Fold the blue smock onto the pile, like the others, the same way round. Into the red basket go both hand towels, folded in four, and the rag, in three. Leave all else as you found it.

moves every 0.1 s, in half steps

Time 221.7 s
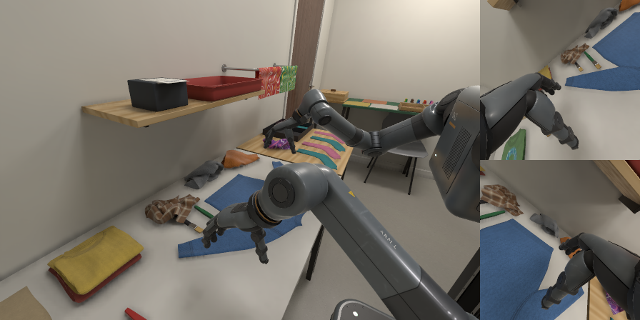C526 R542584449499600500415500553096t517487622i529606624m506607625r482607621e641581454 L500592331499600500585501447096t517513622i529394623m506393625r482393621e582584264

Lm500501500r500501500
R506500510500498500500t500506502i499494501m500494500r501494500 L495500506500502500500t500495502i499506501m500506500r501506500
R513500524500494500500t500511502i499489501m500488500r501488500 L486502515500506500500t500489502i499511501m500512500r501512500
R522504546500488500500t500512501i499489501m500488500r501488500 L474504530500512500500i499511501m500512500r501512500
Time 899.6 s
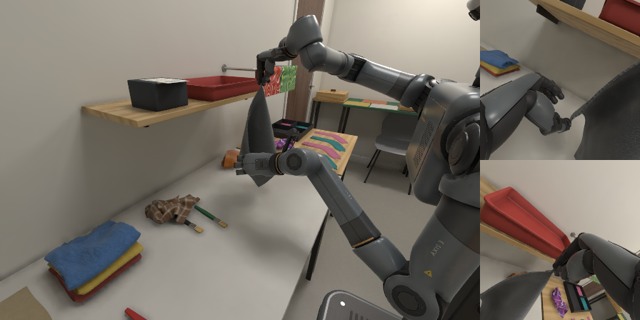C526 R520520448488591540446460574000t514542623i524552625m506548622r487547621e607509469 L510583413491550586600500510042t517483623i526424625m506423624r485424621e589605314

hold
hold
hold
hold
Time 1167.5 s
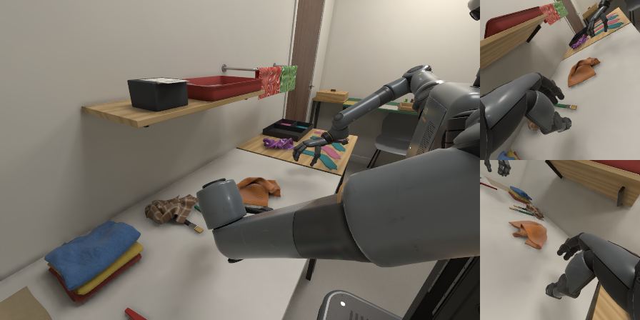C526 R578612478466593483406466503067t517505623i527588624m506589624r484588621e684519482 L494597361499596527504528404041t517482624i526424624m506424625r485424621e548515272

R468492429473480491500e480524513
R472492426474480485500e478528514
R473488424474480480500
R477490424477482475500
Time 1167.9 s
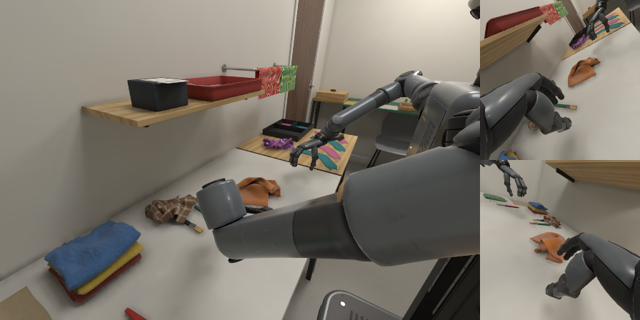C526 R572610461480590461403476494067t517505623i527588624m506589624r484588621e679524485 L494597361499596528504528404041t517482624i526424624m506424625r485424621e548514272

R479492429484484470500
R481494435490486466500e451516514
R482494442498490463500e447518512
R481492453507496463500
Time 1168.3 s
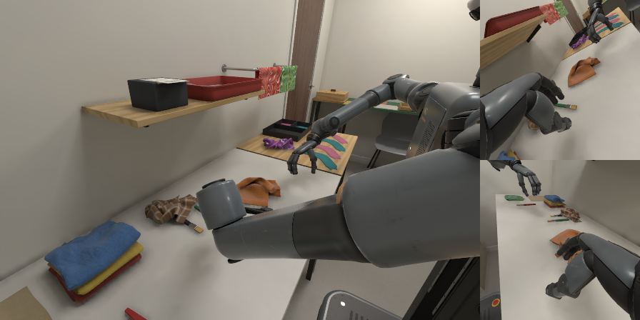C526 R569609446508588453401500484067t517505623i527588624m506589624r484588621e668528488 L494597361499596527504527404041t517482624i526424624m506424625r485424621e548515272

R478490463516502463500
R474490472523508467500
R468486480528516474500e438492503
R461482488533522483500e436484499
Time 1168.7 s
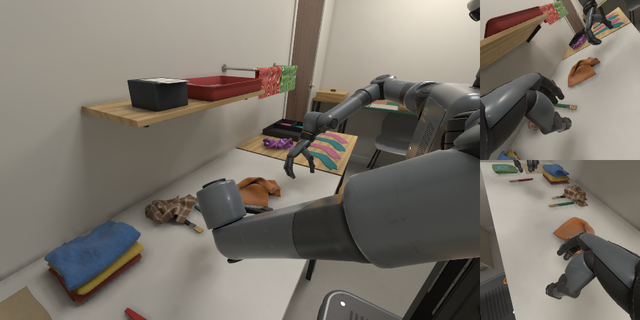C526 R564607440527590466404526492067t517505623i527588624m506589624r484588621e655528489 L494597361499596527504527404041t517482624i526424624m506424625r485424621e548515272

R455476491536526491500e436480498
R451468496536530500500e440480495
R448462497536532509500e441482489
R445456498534532517500e449480490
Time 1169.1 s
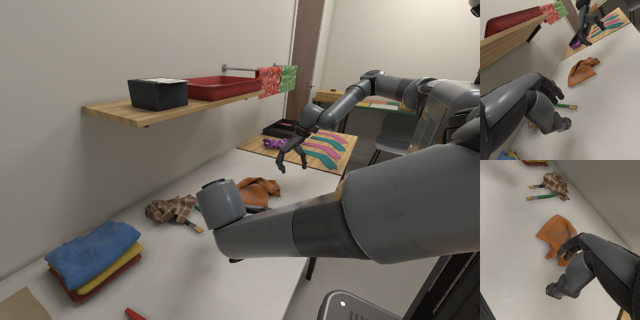C526 R554600440524596485406527519067t517505623i527588624m506589624r484588621e642523488 L494597361499596528504528404041t517482624i526424624m506424625r485424621e548514272

R448452497530530521500e453478488
R450446493525528526500e455474487
R457452492522524528500e461478485 L503502499
R460450491516522530500e467478486
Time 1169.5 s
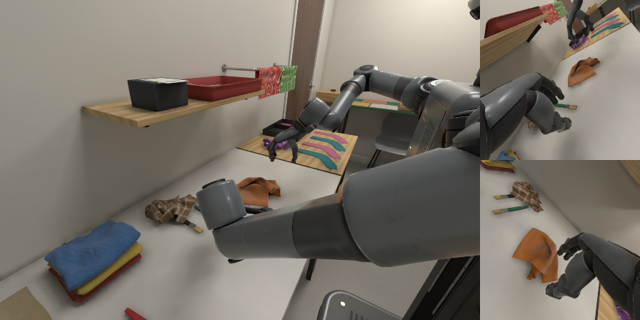C526 R543590439505600501409504542067t517505623i527588624m506589624r484588621e632519485 L494597361499596528504528404041t517482624i526424624m506424625r485424621e548515272

R465454489511518528500e471480486
R474460489508512524500e476486486
R480468490506510519500e482490491
R487478494505506513500e487494494
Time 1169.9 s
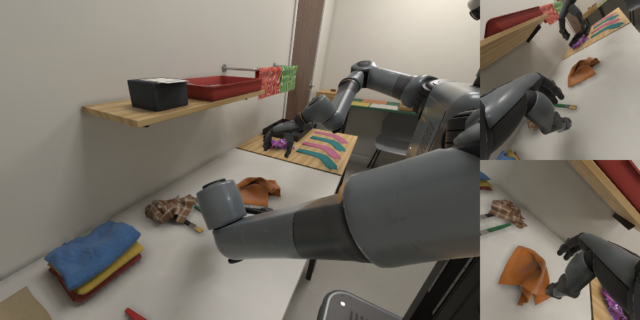C526 R536581437487599509416485552067t517505623i527588624m506589624r484588621e627515483 L494597361499596528504528404041t517482624i526424624m506424625r485424621e548514272

R493488496503502508500e495498497
Re500498500
hold
hold
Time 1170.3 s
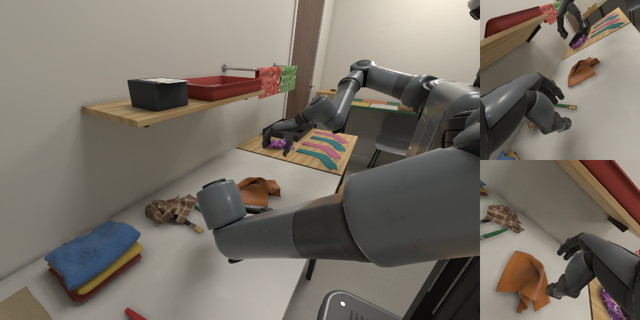C526 R535579437484598510417481552067t517505623i527588624m506589624r484588621e626515482 L494597361499596528504528404041t517482624i526424624m506424625r485424621e548514272

R500502500500502500500t500503500i500498500
R498512495500506500500t500509500i499492500m500494500r501494500
R495524487500512500500t500513500i499487500m500488500r501489500
R493536479498520499500t500506500i499494500m500488500r501489500
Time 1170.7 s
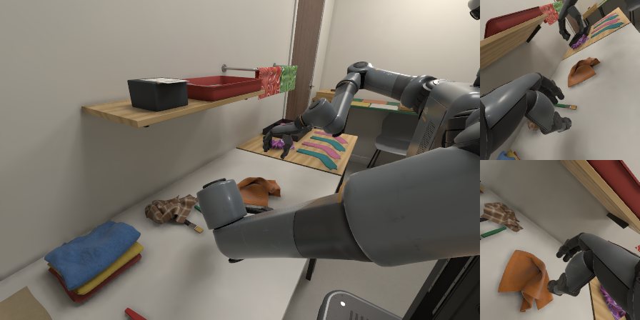C526 R534583435484598511420481558048t517515623i526579624m506581625r484581621e623516481 L494597361499596527504528404041t517482624i526424624m506424625r485424621e548514272

R490546475499526497500t500504500i500495500m500495500r500495500
R489554472499528497500t500502500i500497500m500497500r500496500e435532464
R491554473498528499500t500503500m500498500
R491554473498528499500t500503500
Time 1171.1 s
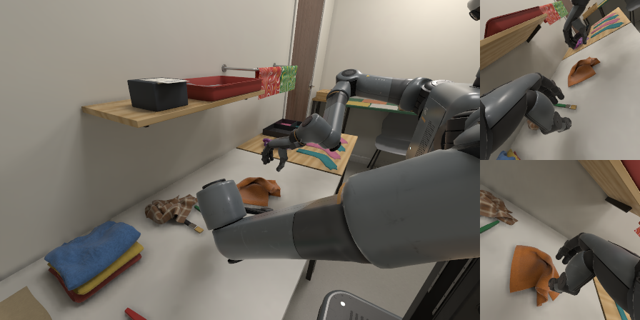C526 R532594429488599512434483573041t517518623i526575624m506576624r485575621e610523475 L494597361499596527504528404041t517482624i526424624m506424625r485424621e548515272

R491554478498528499500t500512498i500494499m500495499
R490556479499528497500t500502500i500499500m500499500
R490556479499526497500t500498500m500501500e459538457
R490560479500524500500i500503501
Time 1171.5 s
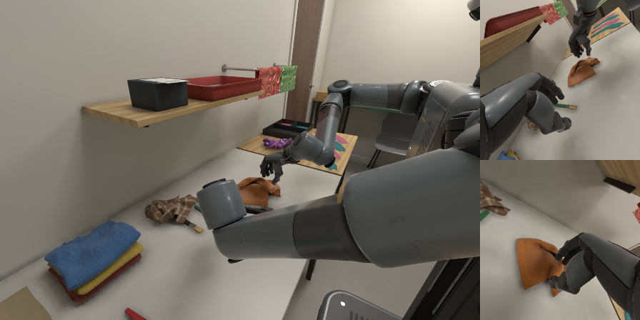C526 R530606425492599513450485585037t517521623i526574624m506574624r485575621e601533466 L494597361499596527504527404041t517482624i526424624m506424625r485424621e548515272

R489566481500522500500
R490570484498520499500
R492566485498520499500
R493554488498516499500e485534466
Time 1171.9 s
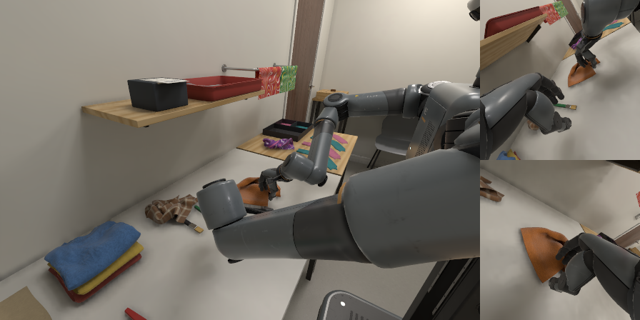C526 R528621421496599513464486592040t517519623i526575625m506575624r485575621e595544457 L494597361499596527504527404041t517482624i526424624m506424625r485424621e548515272

R494540490497510501500
R497520496499504502500
hold
R502500501500500500500
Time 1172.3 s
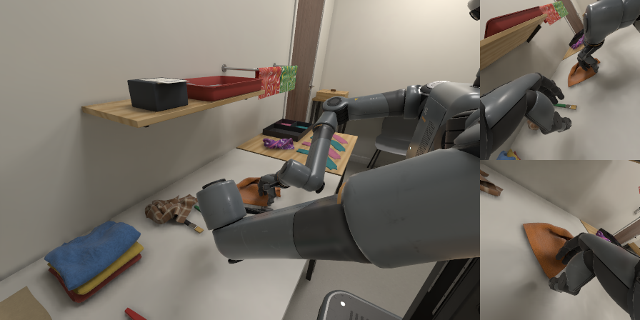C526 R527625420495599513467486593040t517519623i526575625m506575624r485575621e594547454 L494597361499596528504528404041t517482624i526424624m506424625r485424621e548515272

hold
hold
R500508500
R500516500
R500520500
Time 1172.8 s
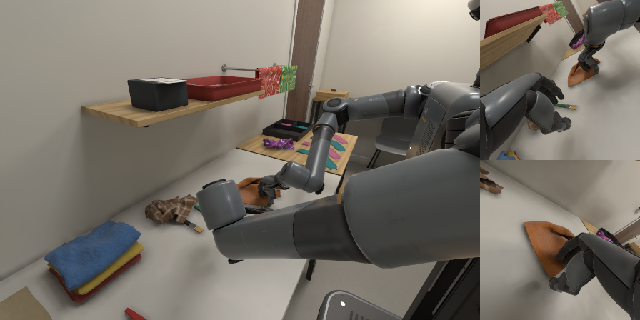C526 R527627420496599513467486593040t517519623i526575625m506575624r485575621e594548453 L494597361499596528504528404041t517482624i526424624m506424625r485424621e548515272

R500518500
R500512500
hold
hold
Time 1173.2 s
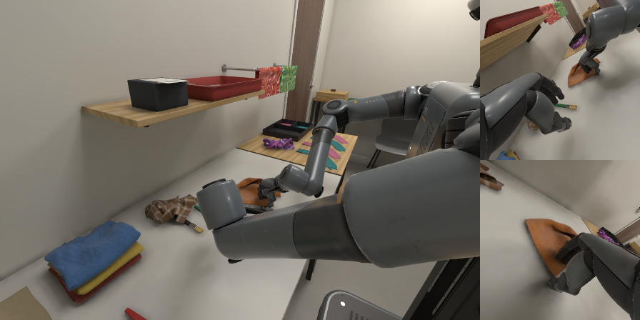C526 R527629420496599513467486593040t517519623i526575625m506575624r485575621e594550453 L494597361499596528504528404041t517482624i526424624m506424625r485424621e548515272

hold
R500502500
R500504500
hold
R502506501t500500501
Rm500499501
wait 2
Rt499499500
hold
Rm500500499
Rt499498500
Rt500505500i499495500m500494500r501494500
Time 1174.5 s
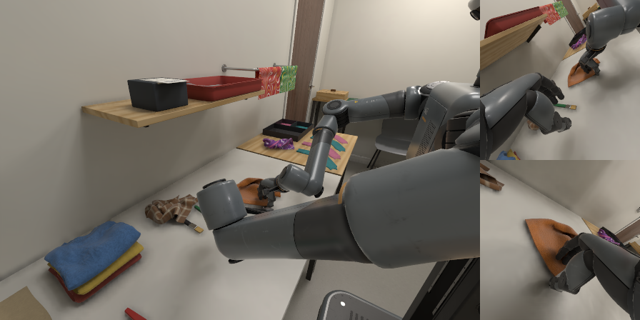C526 R527629420495599513467486593039t517519624i526575625m506575625r485575621e594550453 L494597361499596528504528404041t517482624i526424624m506424625r485424621e548515272

Rm500495500
Ri499495500m500495500r501494500
Rt500505500i499494500m500494500r501494500
Ri499494500r501494500
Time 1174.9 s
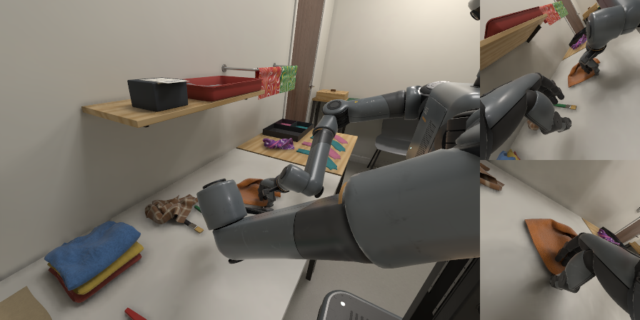C526 R527630420495599513467486593030t517523624i526570625m506569625r486568621e594550453 L494597361499596528504528404041t517482624i526424624m506424625r485424621e548515272

Rt500505500i499494500m500495500r501494500
Rt500505500i499494500m500494500r501494499
R500504500t500505500i499493500m500494500r501494499
Rt500505500i499493500m500494500r501494500
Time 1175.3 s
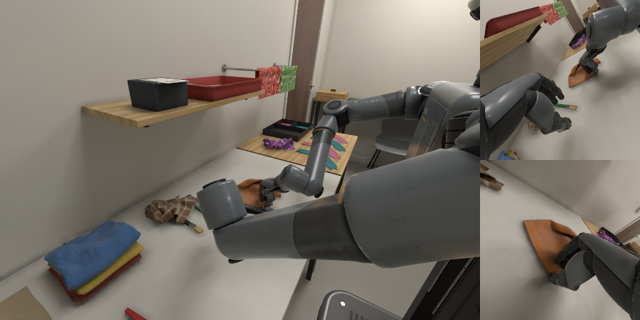C526 R527630421495599513467486593018t517528624i525563625m506563625r486560621e594550453 L494597361499596528504528404041t517482624i526424624m506424625r485424621e548515272

R502506501t500505500i499492499m500494500
R503506499t500505500i499492499m500494500r500495500
Rt500506499i499492499m500494499r501494500
Rt500506500i499493500m500494500
